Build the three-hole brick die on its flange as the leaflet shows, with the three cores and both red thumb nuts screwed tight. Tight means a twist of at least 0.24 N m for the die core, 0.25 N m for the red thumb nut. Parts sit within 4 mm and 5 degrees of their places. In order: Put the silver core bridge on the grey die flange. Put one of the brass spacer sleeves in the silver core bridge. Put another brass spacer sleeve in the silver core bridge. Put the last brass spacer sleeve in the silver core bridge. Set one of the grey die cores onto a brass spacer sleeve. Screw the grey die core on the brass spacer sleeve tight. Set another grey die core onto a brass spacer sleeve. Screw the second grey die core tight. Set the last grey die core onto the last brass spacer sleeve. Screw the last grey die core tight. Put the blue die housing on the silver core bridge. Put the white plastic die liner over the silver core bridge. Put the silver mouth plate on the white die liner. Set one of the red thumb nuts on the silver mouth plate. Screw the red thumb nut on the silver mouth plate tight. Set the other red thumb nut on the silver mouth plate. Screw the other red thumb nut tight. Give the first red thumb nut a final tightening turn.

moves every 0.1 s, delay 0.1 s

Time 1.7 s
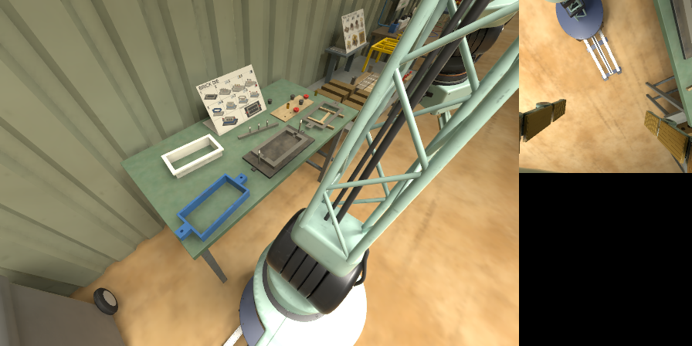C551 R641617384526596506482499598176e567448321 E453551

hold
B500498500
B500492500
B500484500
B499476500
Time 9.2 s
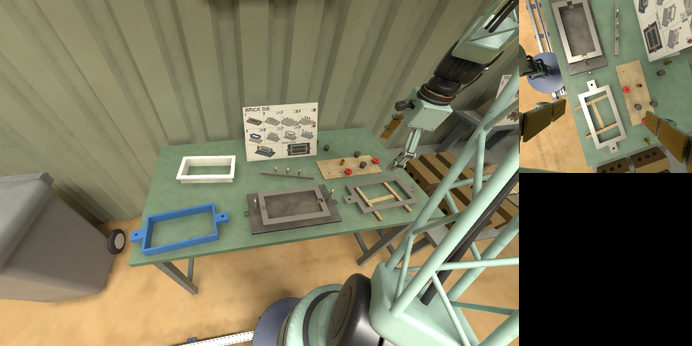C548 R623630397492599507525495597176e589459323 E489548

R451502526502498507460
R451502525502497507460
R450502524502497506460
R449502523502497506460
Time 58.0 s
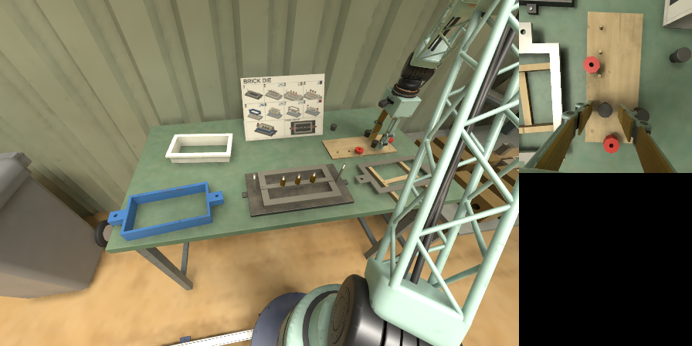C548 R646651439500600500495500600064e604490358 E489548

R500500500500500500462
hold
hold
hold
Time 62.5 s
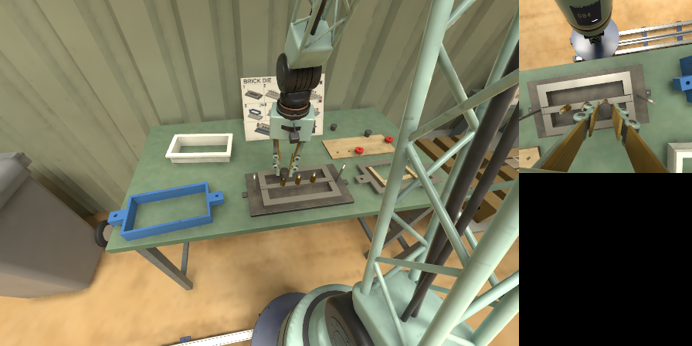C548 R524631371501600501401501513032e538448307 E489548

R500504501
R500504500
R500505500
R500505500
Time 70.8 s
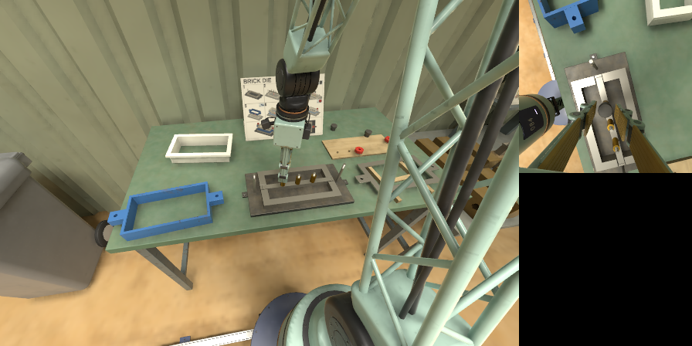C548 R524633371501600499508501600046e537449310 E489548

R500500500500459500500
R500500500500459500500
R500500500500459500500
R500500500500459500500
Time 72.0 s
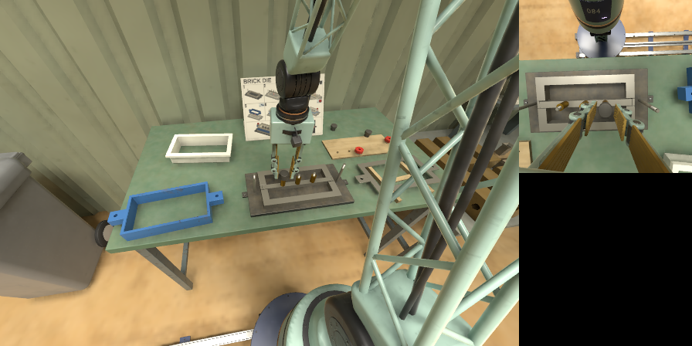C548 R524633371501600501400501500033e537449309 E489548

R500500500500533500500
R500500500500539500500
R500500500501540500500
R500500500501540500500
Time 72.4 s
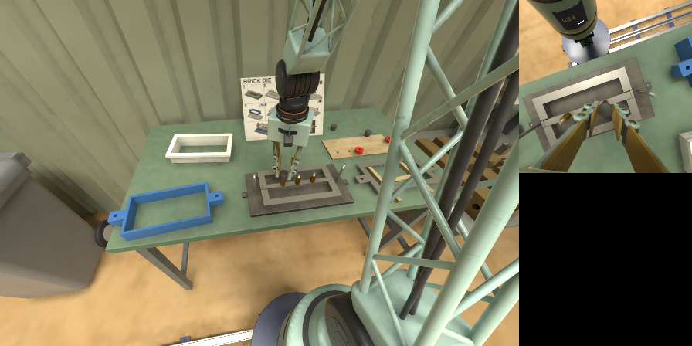C548 R524633371501600500411501545032e537449309 E489548

R500500500500541500500
R500500501500541501500
R500500500500541501500
R500500500500541500500
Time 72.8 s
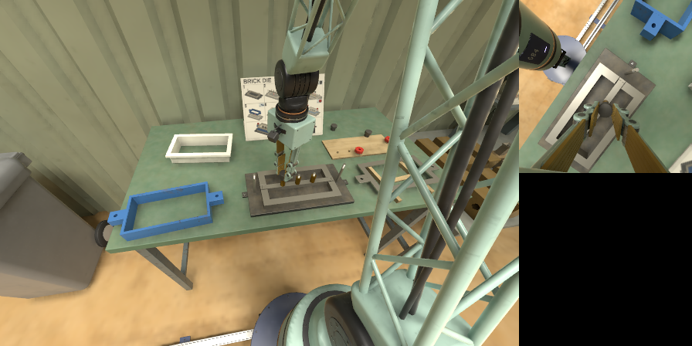C548 R524633371501600500453501588032e537449310 E489548

R500500500500541500500
R500500500500541500500
R500500500500541500500
R500500501500541500500
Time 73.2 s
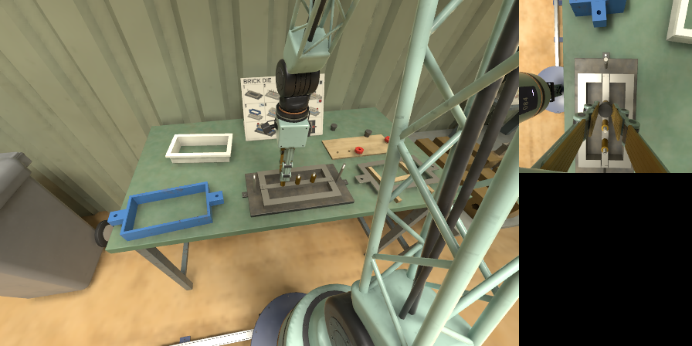C548 R524633371501600499512501599032e537449310 E489548

R500500500500541500500
R500500500500541500500
R500500500500541500500
R500501501500541500500
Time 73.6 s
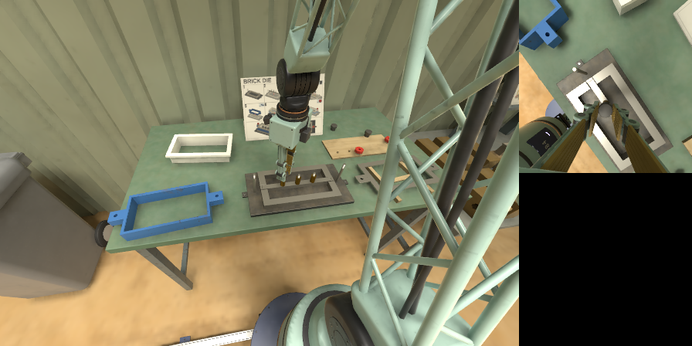C548 R524633371500600499567501574032e538449310 E489548

R500501501500541500500
R500501501500541500500
R500501500500541500500
R500501500500541500500
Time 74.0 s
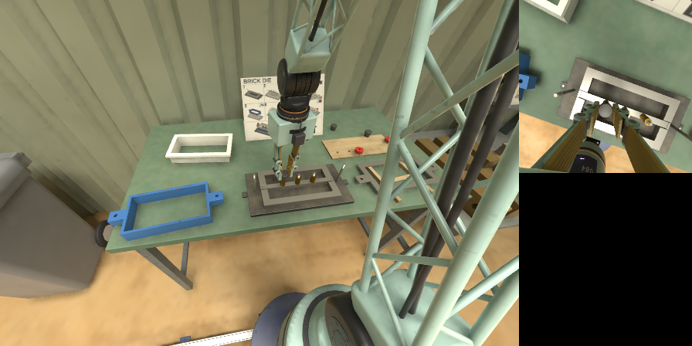C548 R524633371500600499598501521032e538449310 E489548

R500501500500542500500
R500501501500541500500
R500501501500541500500
R500501501500541500500
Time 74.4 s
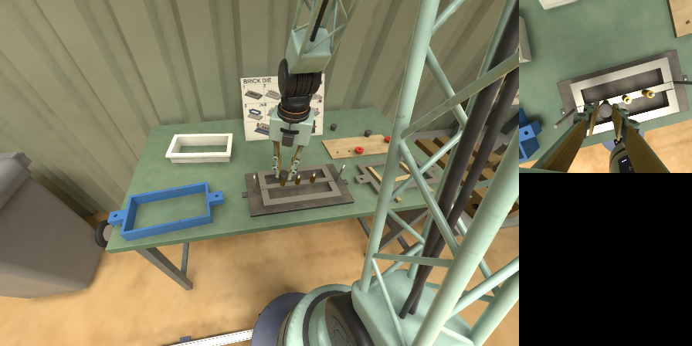C548 R524633371499600499592500461032e538449310 E489548

R500501500500541500500
R500501500500541500500
R500501500500542500500
R500501501500541500500
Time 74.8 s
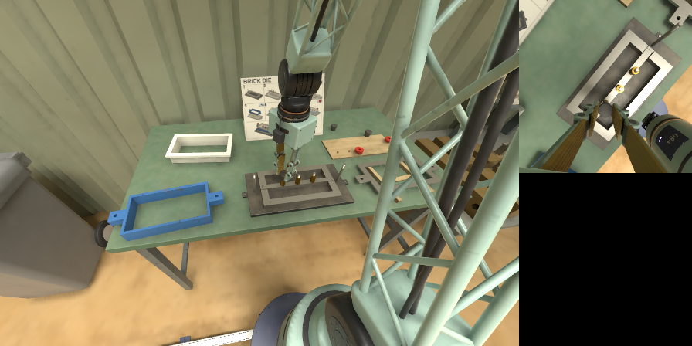C548 R524634371499600500552500415032e538449310 E489548

R500501501500541500500
R500501500500540500500
R500501500500539500500
R500501500500539500500
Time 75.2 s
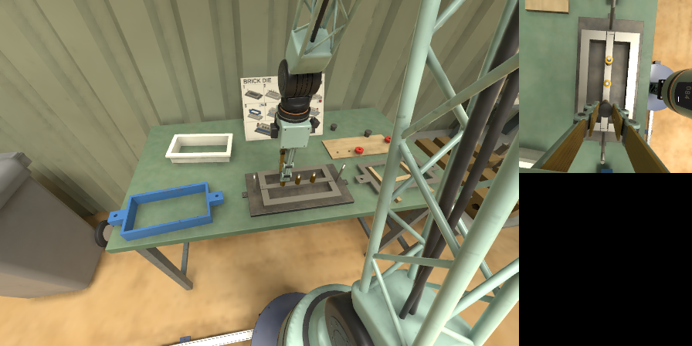C548 R524634371499600500494500400032e538449310 E489548

R500501501500539500500
R500501501500539500500
R500501501500539501500
R500501500500539501500
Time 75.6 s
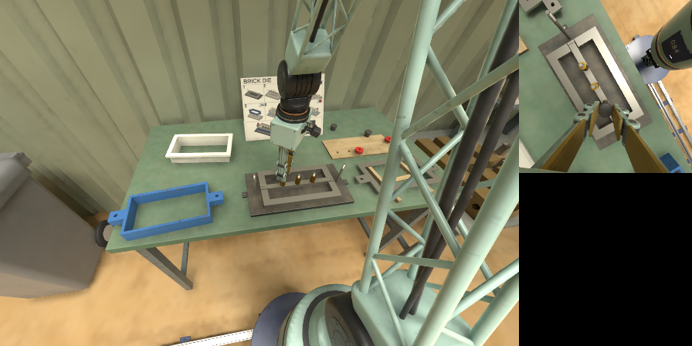C548 R524634371500600500440500420032e538449310 E489548

R500501500501539500500
R500501500500528500500
R500501501500512500500
hold
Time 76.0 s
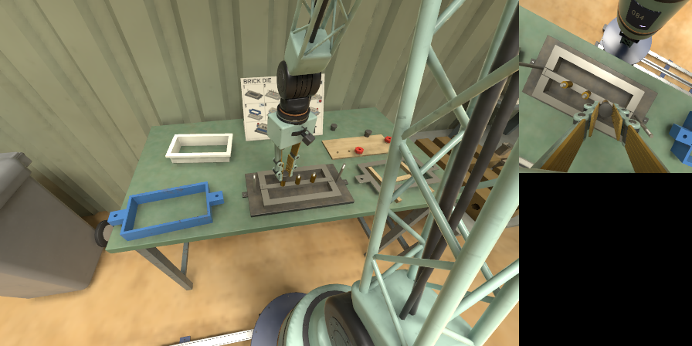C548 R524634371500600501410500456032e538449309 E489548

hold
R500500500500500500500
hold
hold
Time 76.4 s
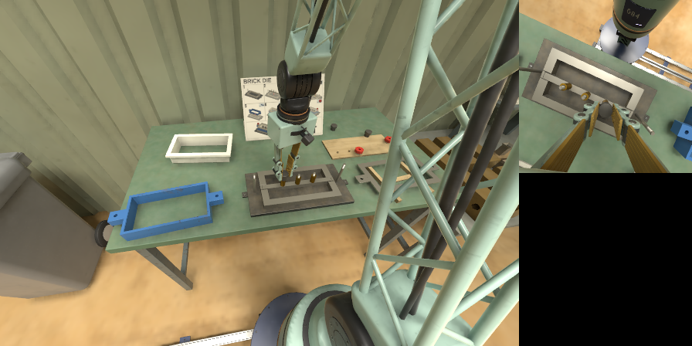C548 R524634371500600501410500457032e538449309 E489548

hold
hold
R500500500500499500514
R500501500500496500500
R500501500500482500500
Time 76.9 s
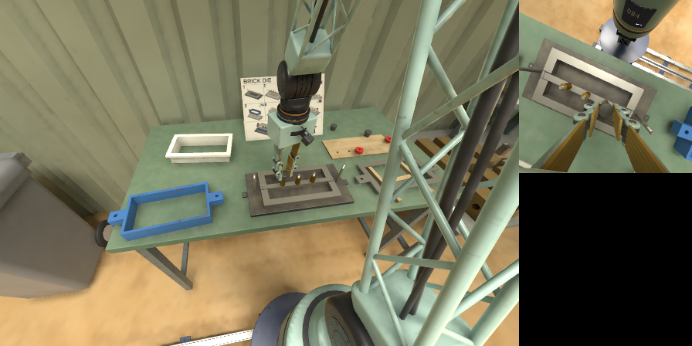C548 R524634371500600501410500456035e538449309 E489548

R500500500500468500500
R500500500500461500500
R500500500500461500500
R500500500500461500500
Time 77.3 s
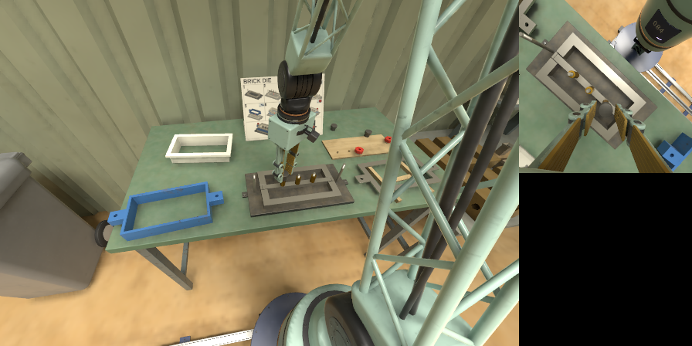C548 R524634371499600501440501420046e538449309 E489548

R501500500500461500500
R501500500500460500500
R500500500500460500500
R500500500500459500500
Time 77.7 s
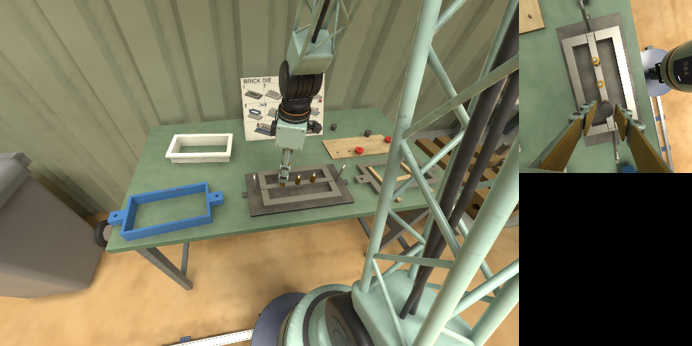C548 R524634371499600501495501400046e538449310 E489548

R500500501500459499500
R500500500500460499500
R500500500500459500500
R500500500500459500500
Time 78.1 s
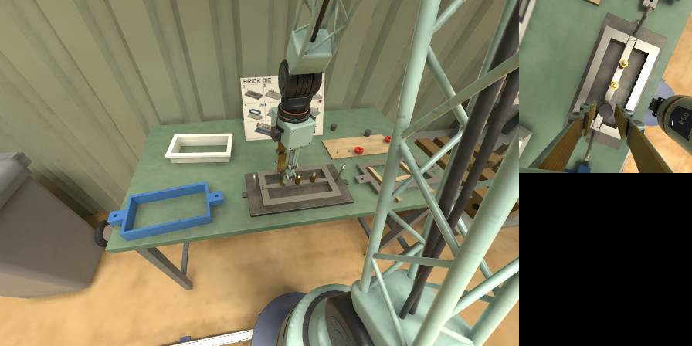C548 R524634371499600500553500415046e538449310 E489548

R500500500500459500500
R500500500500459500500
R500500500500460500500
R500500500500460500500
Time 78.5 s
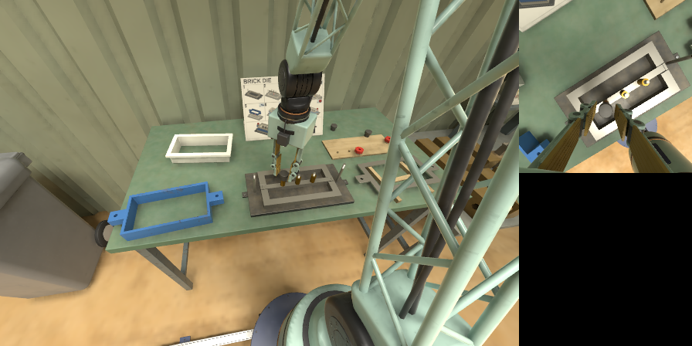C548 R524634371499600499592501462046e538449310 E489548

R500500500500459500500
R500500500500459500500
R500500500500459500500
R500500500500459499500
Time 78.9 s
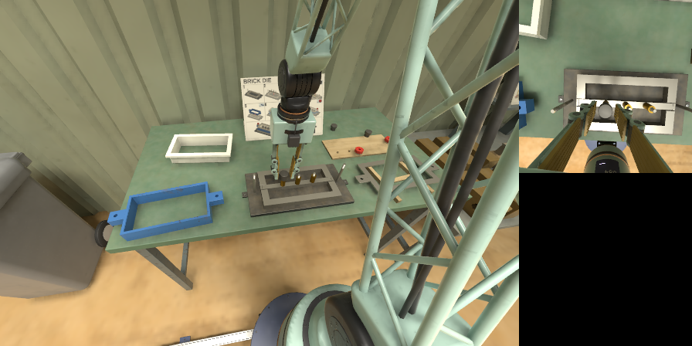C548 R524634371499600499598501522046e538449310 E489548

R500500500500459499500
R500500500500459500500
R500500500500459500500
R500500500500459500500
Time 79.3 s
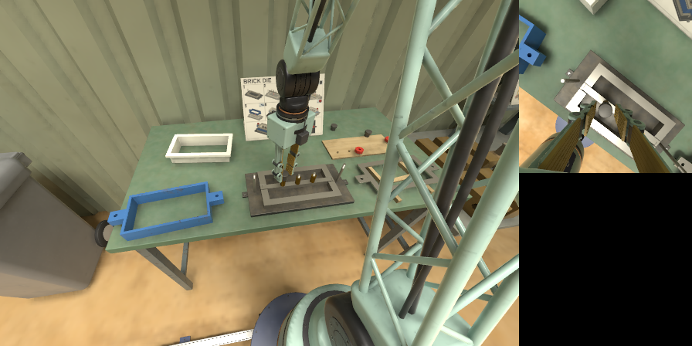C548 R524634371500600499567500574046e537449311 E489548

R500500500500459500500
R500500500500460500500
R500500500500460500500
R500499500500459500500
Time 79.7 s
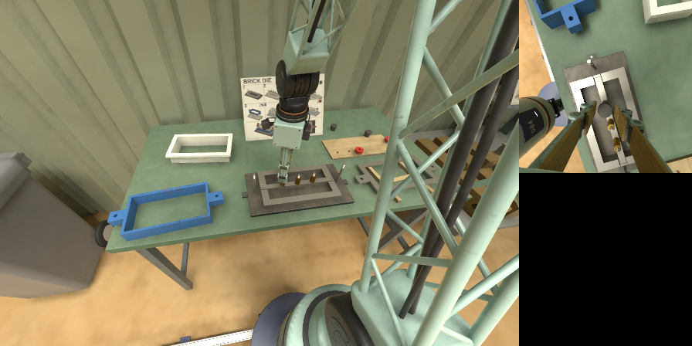C548 R524634371501600499512500599046e537449310 E489548

R500500500500459500500
R500501500500459500500
R500500500500459500500
R500500500500460500500
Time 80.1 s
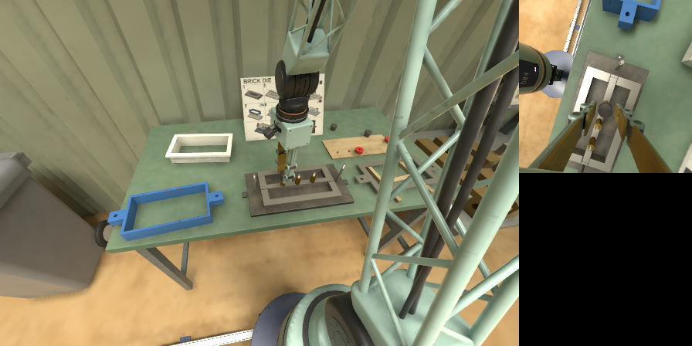C548 R524634371501600500452500588046e537449310 E489548

R500500500500459500500
R500500500500459500500
R500500500500459500500
R500500500500460500500
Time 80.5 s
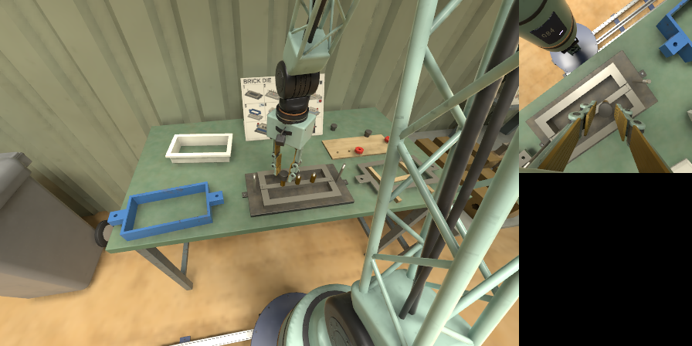C548 R524634371501600501410501544046e537449310 E489548

R500500500500462500475
R500500500500473500500
hold
R500500500500511500500
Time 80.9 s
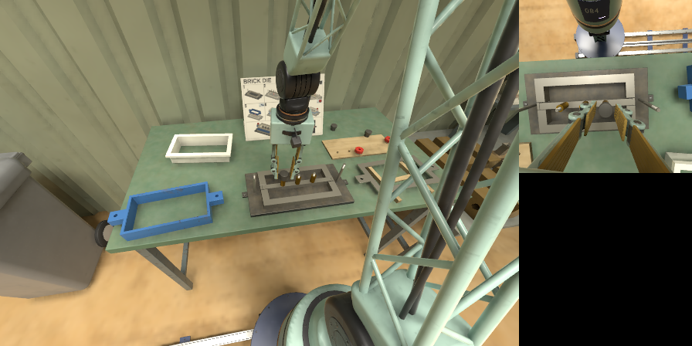C548 R524634371501600501400501499037e537449310 E489548

R500500500500529500500
R500500500500538500500
R500500500500540500500
R500500500500540500500
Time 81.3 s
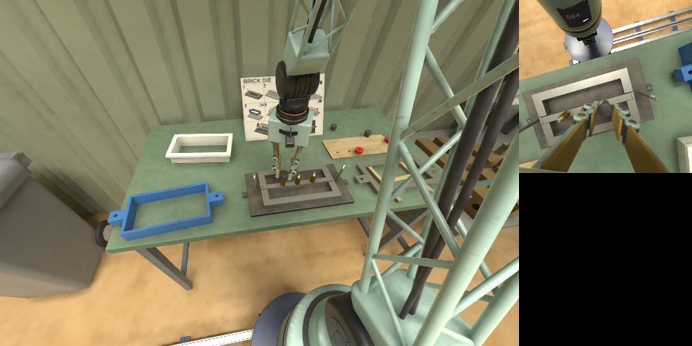C548 R524634371501600501408501540032e537449310 E489548

R500500500500541500500
R500500500500541500500
R500500500500541500500
R500500500500541500500
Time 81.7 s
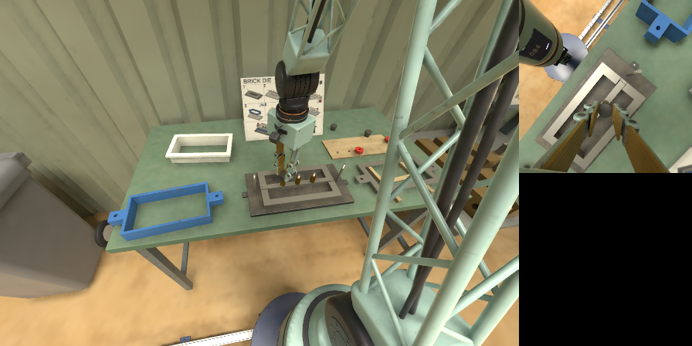C548 R524634371501600500448501585032e537449310 E489548

R500500500500541500500
R500500500500541500500
R500500500500541500500
R500500500500541500500
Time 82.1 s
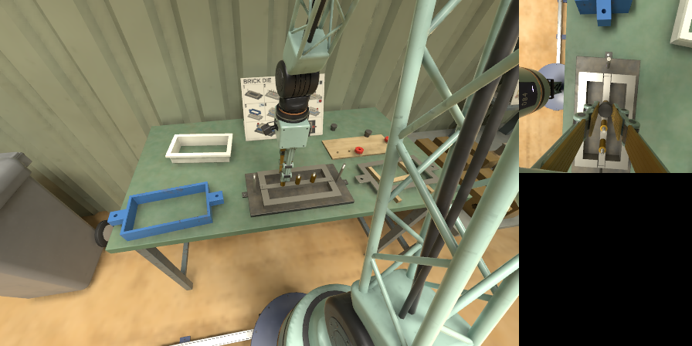C548 R524634371501600499507501600032e537449311 E489548

R500500501500541500500
R500500501500541500500
R500500501500541500500
R500500500501542500500
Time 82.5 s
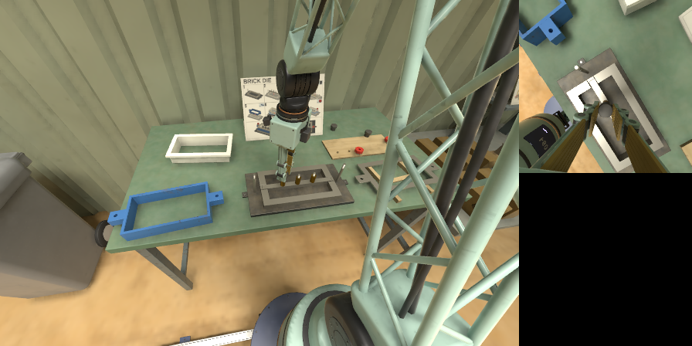C548 R524634371500600498563501577032e538449311 E489548

R500500500501541500500
R500500501500541500500
R500500501500541500500
R500500501500541500500
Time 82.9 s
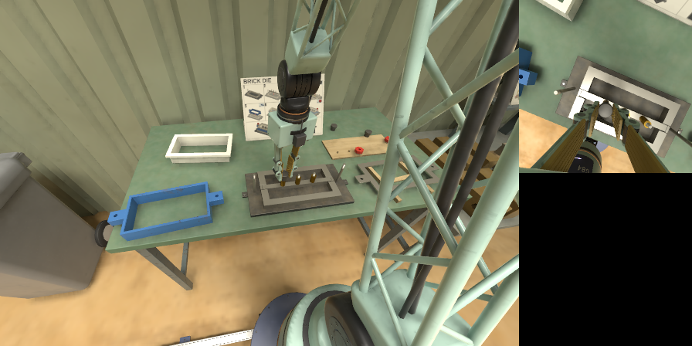C548 R524634371500600498597501526032e538449311 E489548

R500500500501541500500
R500500500500541500500
R500500500500541500500
R500500501500541500500
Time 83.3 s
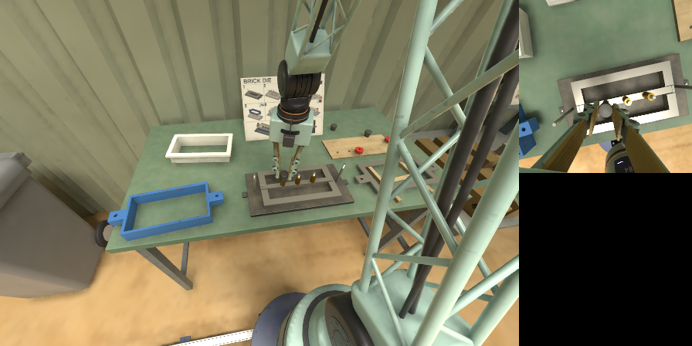C548 R524634371499600499594500465032e538449311 E489548

R500500501500541500500
R500500500500541500500
R500500500500541500500
R500500500501541501500
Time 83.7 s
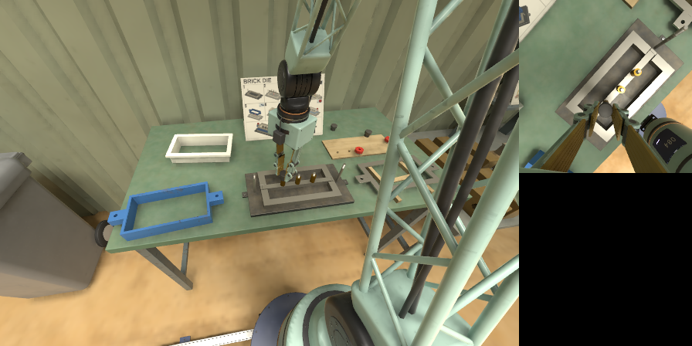C548 R524634371500600499556500417032e538449310 E489548

R500500500500541501500
R500500501500541500500
R500500501500540500500
R500500500500539500500
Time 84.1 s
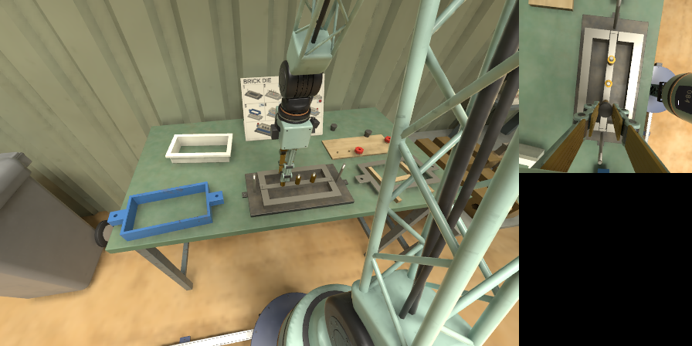C548 R524634371499600500498500400032e538449310 E489548

R500500500500539500500
R500500501500539500500
R500500500500539500500
R500500500500539501500
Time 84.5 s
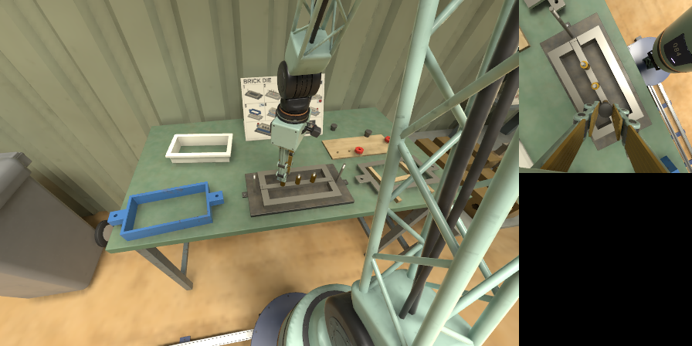C548 R524634371500600501443501418032e538449310 E489548

R500500500500539500500
R500500500500532500500
R500500500500517500500
hold
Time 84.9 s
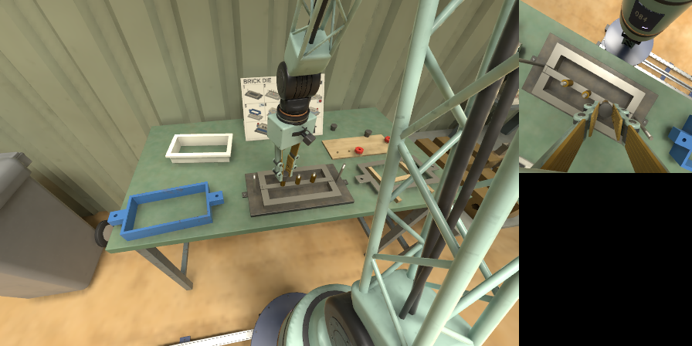C548 R524634371500600501410501456032e538449310 E489548

hold
R500500500500499500514
R500500500500496500500
R500500500500483500500
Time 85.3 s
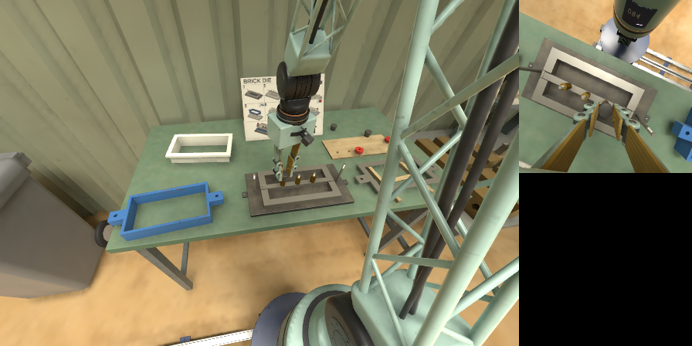C548 R524634371500600501410501456032e538449310 E489548

R500500500500468500500
R500500500500461500500
R500500500500461500500
R500500500500461500500
